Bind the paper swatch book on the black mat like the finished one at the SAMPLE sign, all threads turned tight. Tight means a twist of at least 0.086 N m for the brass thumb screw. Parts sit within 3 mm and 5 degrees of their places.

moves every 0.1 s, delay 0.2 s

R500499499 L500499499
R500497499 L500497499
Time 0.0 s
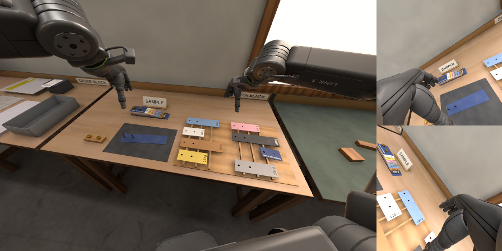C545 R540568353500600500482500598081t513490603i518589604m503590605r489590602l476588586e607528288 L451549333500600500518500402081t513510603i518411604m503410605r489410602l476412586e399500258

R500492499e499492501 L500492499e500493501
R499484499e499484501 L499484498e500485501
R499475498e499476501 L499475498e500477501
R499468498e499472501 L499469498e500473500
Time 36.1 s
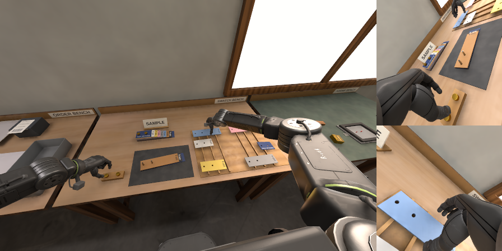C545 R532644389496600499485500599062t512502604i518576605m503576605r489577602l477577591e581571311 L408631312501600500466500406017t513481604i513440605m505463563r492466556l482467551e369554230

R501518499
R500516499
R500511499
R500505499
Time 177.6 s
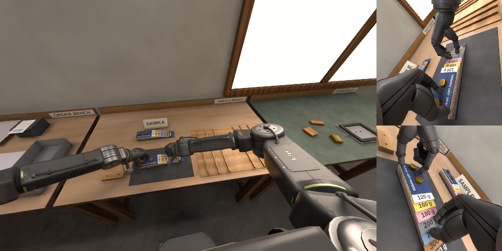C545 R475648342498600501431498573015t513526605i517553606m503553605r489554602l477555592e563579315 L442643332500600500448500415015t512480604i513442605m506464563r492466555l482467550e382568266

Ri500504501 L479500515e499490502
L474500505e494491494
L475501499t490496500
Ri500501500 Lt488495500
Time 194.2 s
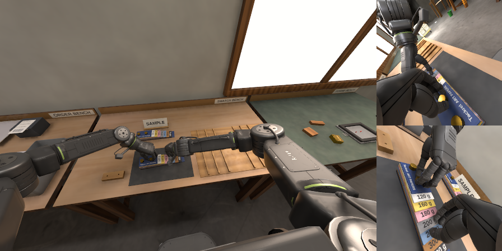C545 R475648341498600501431498573014t513526605i518552605m503553605r489554602l477555592e563579315 L449644336501600500400501503010t514473604i520450605m504450605r491464547l482465543e395571280

L501500500500522501500t497477490i498513495m500511495e517499514
Ri500505501 L501500500500522501500
Rm501503502 L500500501500522500500i498512495
L500500501500522500500
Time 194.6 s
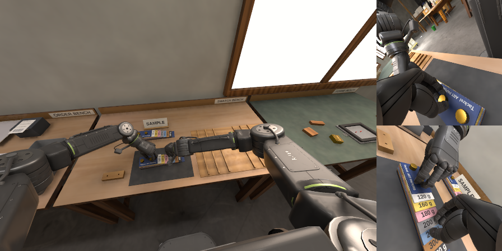C545 R475648341498600501431498573014t513526605i517552605m503553605r489554602l477555592e563579315 L449644336501600499404501529009t514473604i520451605m504451605r491464547l482465543e401571285

L501500501500522500500e520498513
L501500501500518501500
L501499501500511501500
Ri500505502
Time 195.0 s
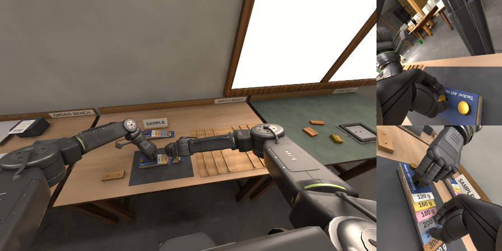C545 R475648341498600501431498573015t513526605i518553605m504553605r489554602l477555592e563580315 L449644336501600499415501552009t514472604i520451605m504451605r491464547l482465543e407571289

Lt495477490
hold
hold
L501500500500493501500
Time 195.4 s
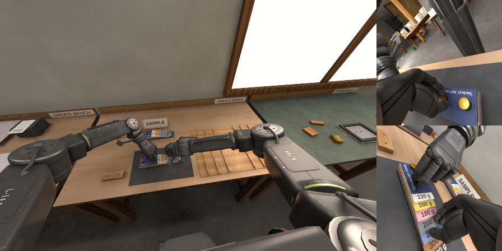C545 R475648341498600501431498573014t513526605i518553605m504553605r489554602l477555592e563579315 L449644336501600499418501558009t515472604i520451605m504451605r491464547l482465543e408571289

Rm500503502 L501500500500485501500
L501500500500481500500t494477490m501511494
L501500501500482500500t497483494i498509497m501508496e487496492
Rm499503503 L501500501500488500500t499494498i499503499m500503499
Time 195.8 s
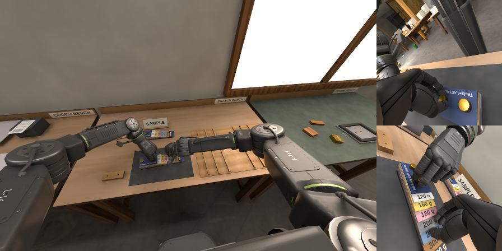C545 R475648341498600501431498573015t513526605i518553605m504553605r489554602l477555592e563579315 L449644336500600499413500549009t514472604i520451605m504451605r491464547l482465543e404571287

Lt501500500i500499500m499500500
Ri500505502 Lt501501500i500498500m499499500
Ri500505502 Lt501501500i500498500m499498500
Lt501501500i500498500m499498500
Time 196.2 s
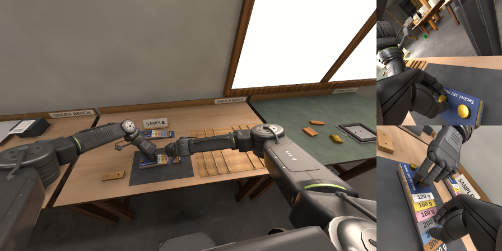C545 R475648342498600501431498573014t513526605i517553605m503553605r489554602l477555592e563580315 L449644336500600499407501537011t513474604i520451605m505450605r491464547l482465543e402570286

L500500500t500505500i500494500m499494500r500501501l500500501
Ri500506502m500504502 Lt499506500i500494500m501494500r500500503
Lt499504500r500502505l500502504
Lt499501500r500501503l500501503
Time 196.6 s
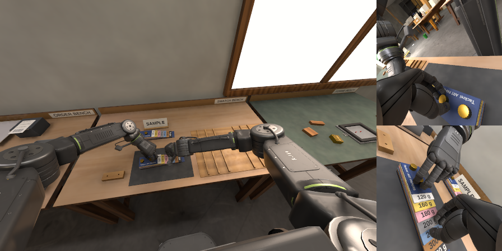C545 R475648341498600501431498573014t513526605i517552606m503552605r489554602l477555592e562580315 L449644336500600499407501537019t514477604i520446605m504446605r491464548l482465543e402570286

L500500501500498500500r500502504l501502505
Ri501506501 L500500501500492500500t499499500
L500500501500483500500r500501503l501501503
L500501500500473500500
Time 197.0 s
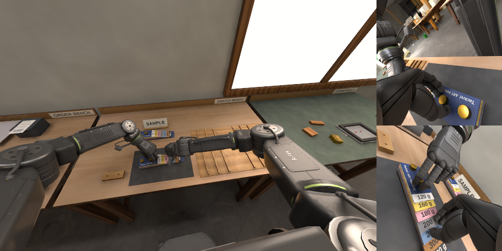C545 R475648341498600501431498573015t513526605i517552606m503553606r489554602l477555592e562580315 L449644336500600500407501536025t513480605i520443605m505442605r491466553l482467548e402570286

L500501500500464500500
L500500499500459500500r500499501e475488481
L501500500500456500500
L501500500500456500500
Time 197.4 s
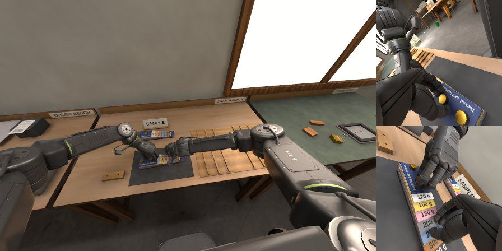C545 R475648341498600501431498573015t513526605i518553605m504553605r489554602l477555592e563580315 L449644336500600500400500504024t512479604i520442605m505442605r491467555l482468550e394568280

L501500500501457500500e491470497
L501500500501463499500
L500500500501470499500e506465510
L501500500500475499500i499499500e510471512
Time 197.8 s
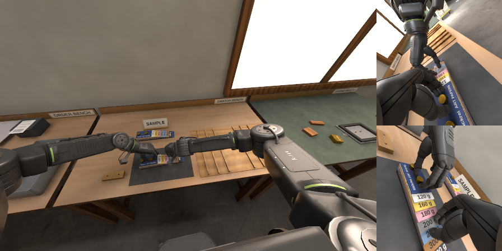C545 R475648342498600501431498573015t513526605i518553605m504553605r489554602l477555592e563580315 L449644336499600500411499455024t512479604i520443605m505442605r492466555l482468550e390559279

L502500499499477499500
L503501498499471499500
L501500500500466499500
Rm499503501 L497499503501471500500
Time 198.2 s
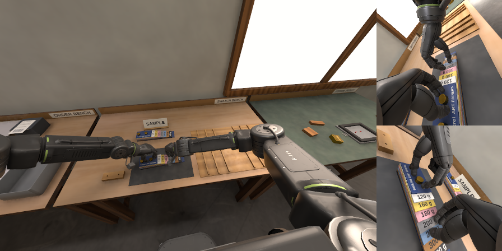C545 R474648341498600501431498573015t513526605i518553605m504553605r489554602l477555592e562580315 L449644335500600500428500430025t512479604i519442605m505442605r492466555l482468550e390555279

Li501500500
hold
hold
hold
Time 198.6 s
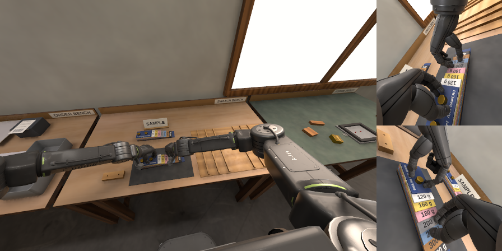C545 R475648342498600501431498573015t513526605i518553605m503553605r489554602l477555592e563580315 L449644336500600500451500413025t512479604i520442605m505442605r492466555l482468550e387564274

Rm500502502 Lt500497500i500502500m500503500
L501501500500499500500t500495500i500504500m500505500
Lt500495500i500504500
Lt500496500i500504500m500505500
Ri500506501 Lt500496500i500504500m500505500
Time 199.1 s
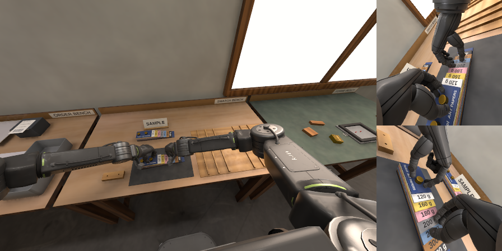C545 R475648342498600501431498573015t513526605i518553605m503553605r489554602l477555592e563580315 L449644336500600500452500412019t513476604i520444605m505445605r492466555l482468550e387564274

Lt500495500i500504500m500505500
Lt500501500i500505500m500500499
Li500505500
Lt500501499i500505500
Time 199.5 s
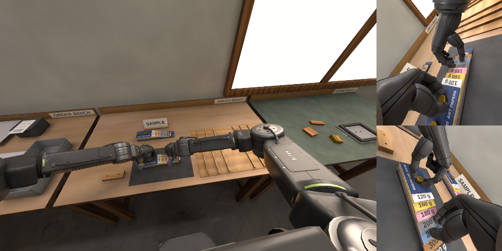C545 R475648342498600501431498573015t513526605i518553605m503553605r489554602l477555592e563580315 L449644336500600500453500412013t513474605i520449605m505449606r492466555l482468550e387564274

Rm501502502 Lt501488497i499503499m500506498r500500499
Ri500506502 L500500500500504500500t502481494i498506497m500509497r500500497l500500498
L500500500500511500500t501483495i498505497l501500498
L500500500500518500500t501483495i498507497m500509497e507479512
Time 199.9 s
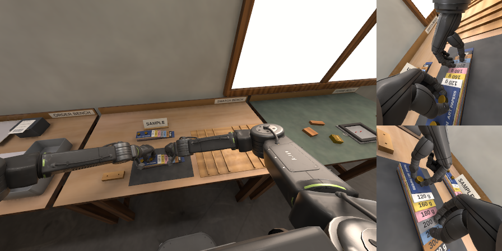C545 R475648341498600501431498573015t513526605i518553605m503553605r489554602l477555592e562580315 L449644336500600500453500412012t513475604i521452606m505448605r492466555l482468550e387564274

L501500500500521500500t501481494i498509497m500510496r500500498l501499498
L501500500500522500500t501481493r500500498e514471519
L500500500500522501500t500481493r500500498l500500498e514475517
Rm500502503 L500500501500521501500i498508497r500500498l500500498
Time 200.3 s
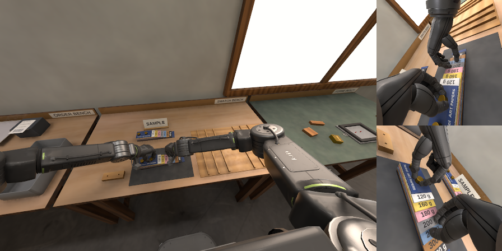C545 R475648342498600501431498573014t513526605i518552605m504553605r489554602l477555592e563580315 L449644335500600500436500423009t514472605i520451605m505449605r492466552l483467547e390557278

L500500501500521501500t498479492i498509496m499511495r500500498
L500500501500522500500t496482493i498508497m499510496r500500498l500500498
Ri500506502 L500500500500523499500t495479492i499510496r500499498l500499498
Rm499502502 L500500501500523499500t495477490i498511495m500511495
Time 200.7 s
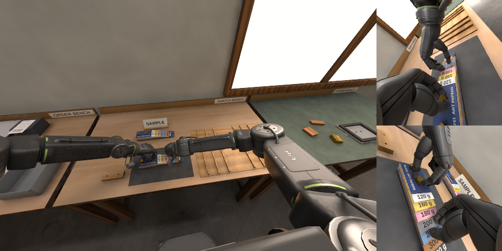C545 R475648341498600501431498573015t513526605i518553605m504553605r489554602l477555592e562579315 L449644336499600500421499439009t517472605i520451605m505450605r492466550l482467545e391554280

L500500500500522499500t495474488i498513494m500511494
L501500500500522500500t494475489m500512494r500499499l500499499
L501500500500523500500t493476489i498513495
L501500501500523500500t492476489
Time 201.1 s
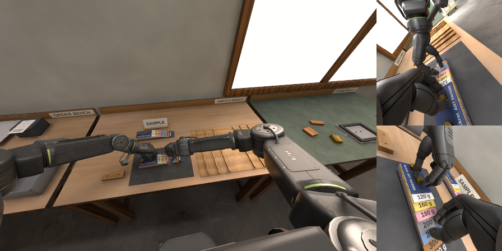C545 R475648342498600501431498573014t513526605i517552605m503552605r489554602l477555592e563579315 L449644336500600500408500461008t518471604i520450605m504451605r492465548l482466543e390563277

L501500501500523500500
Ri500507502 L501500501500522500500t490476488i498512495r499499499e512506510
L501500501500522500500
Rm500503502 L501500501500520500500
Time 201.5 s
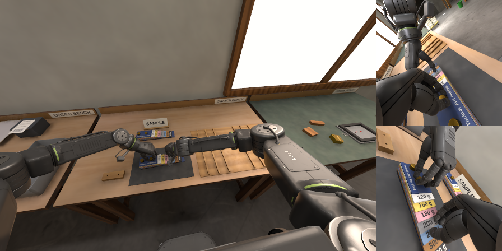C545 R475648342498600501431498573014t513526605i517552605m503552605r489554602l477555592e563579315 L449644336500600500400500490007t518470604i520451605m503451605r492464547l482465543e393569279

L501500501500515500500t489477489i497510496m501512493
Ri501507502 L501500501500511501500
L501500501500509501500t488477488
L501500501500508501500
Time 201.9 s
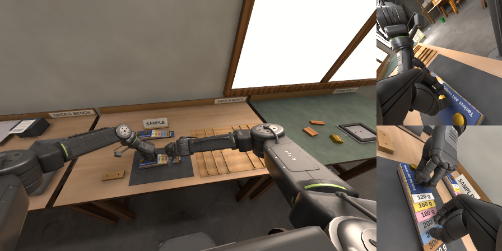C545 R475648342498600501431498573014t513526605i517552605m503552605r489554602l477555592e563579315 L449644336501600500401501511006t518470604i520451605m503451605r491464547l482465543e396570282

Rm500503502 L501500501500507500500
Ri501508502 L501500501500507500500
L501500501500508501500
L502500501500508501500
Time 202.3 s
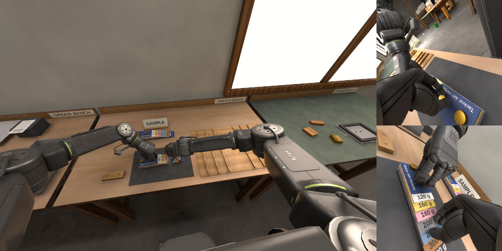C545 R475648342498600501431498573014t513526605i518552606m503553605r489554602l477555592e563579315 L449644336501600500402501520006t518470604i520451605m503451605r491464547l482465543e398571283

L502500501500508501500
L501500501500508501500
L501500501500508501500t488477489m502513493
Ri501508501 L501500501500508501500
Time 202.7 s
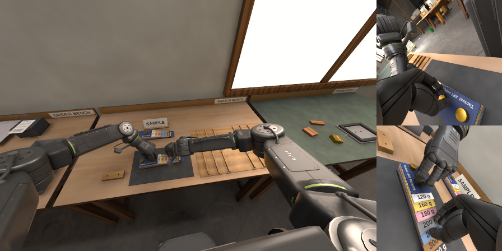C545 R475648342498600501431498573014t513526605i518552606m503553606r489554602l477555592e563579315 L449644336501600500404501529006t518470604i520451605m503451605r491464547l482465543e400571284

L501500501500507501500
Rm500503501 L501500501500507501500i499509496m498512493
L501500502500507501500t489475488i499507497m496512494e509497508
L501500502500508500500
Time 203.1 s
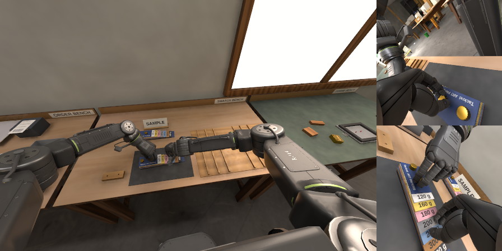C545 R475648342498600501431498573015t513526605i518553605m504553605r489554602l477555592e563579315 L449644335501600500407501536008t517471604i519452605m508450605r491464547l482465543e401571285

Rm500502502 L502500503500508500500i499504499m499514493
L502500503500510500500m500515492
L502500503500515501500e515498510
L502500503500515501500
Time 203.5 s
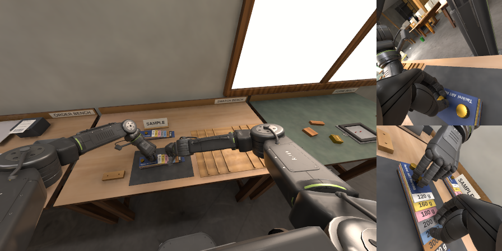C545 R475648342498600501431498573015t513526605i518553605m504553605r489554602l477555592e563580315 L449644335501600500411501545007t516470604i520453604m505449605r491464547l482465543e404571287

hold
Ri500507503 Lm498514493
Rm499502503
L501500500500500500500
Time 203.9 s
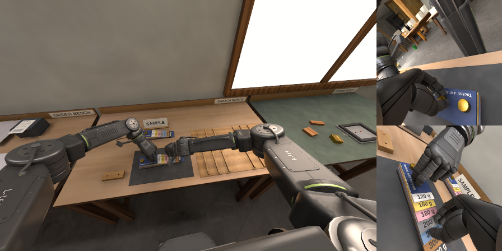C545 R475648342498600501431498573015t513526605i518553605m504553605r489554602l477555592e563579315 L449644335501600499418501557007t517471604i520452605m507449605r491464547l482465543e407571289

hold
L501500501
hold
hold
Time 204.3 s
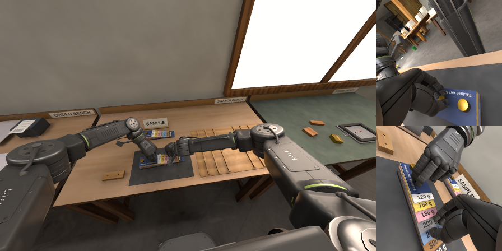C545 R475648342498600501431498573014t513526605i517552606m503552606r489554602l477555592e563579315 L449644335501600499418501557007t516471604i520453605m506449605r491464547l482465543e407571289

Ri501509501m500503501 L501500501500499501500
L501500501500492501500
L501500501500485500500
L501500501500481500500
L501500501500482500500t495482492i499504498m499512494
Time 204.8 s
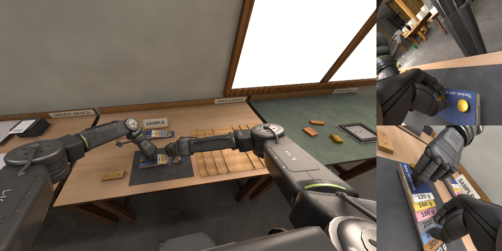C545 R475648341498600501431498573015t513526605i518553605m503553605r489554602l477555592e563579315 L449644335501600499414501551007t516471604i520453605m506449605r491464547l482465543e405571288

Lt497494498i500501500m500504498
L501500502500494500500t500501500i500499500m500499500
Lt500502500i500498500
Lt500502500i500497500m500499500
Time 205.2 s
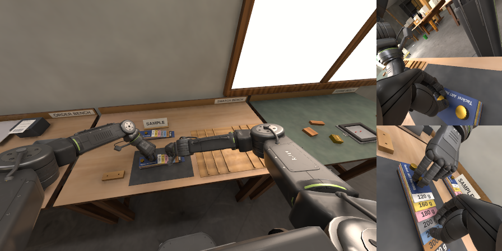C545 R475648342498600501431498573015t513526605i518553605m503553605r489554602l477555592e563579315 L449644335501600499407501537009t516471604i520453605m506447605r491464547l482465543e402571286

Rm500502502 Lt499502500i500497500m500498500
Lt498505500i500493501m500495500r500501501l500500501
Lt497507500i500491501m500494500
Lt497506500i500493501m500497500r500502505l500501503
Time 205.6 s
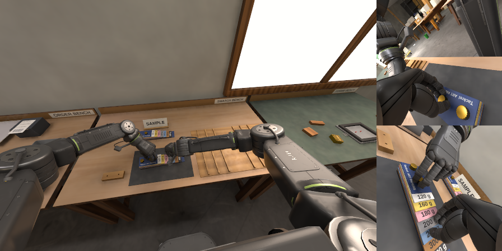C545 R475648341498600501431498573015t513526605i518553605m503553605r489554602l477555592e563579315 L449644335501600499407502536014t517474604i520450605m506446606r491464547l482465543e401571285

Lt498503500i500497500r500501503l501503504
L500500500500499501500r500501503l501502505
Ri501507503 L501496500500493501500r500500505l500500503
L500491500500485501500l500499502
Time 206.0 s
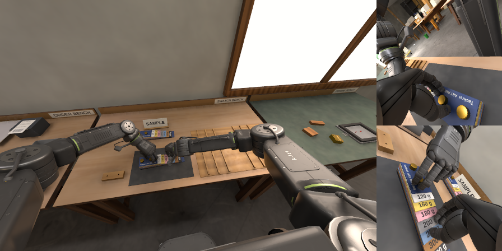C545 R475648341498600501431498573015t513526605i518553605m504553605r489554602l477555592e563579315 L449644335501600499407501536025t513480604i520442605m506442606r491466551l482468547e401571285

L499488500500480501500l500500502e482486489
Rm499502502 L498488500500478501500l501500501
Ri501509502 L497491500500478500500l501500501
R502513498i500508501 L495494500500478500500
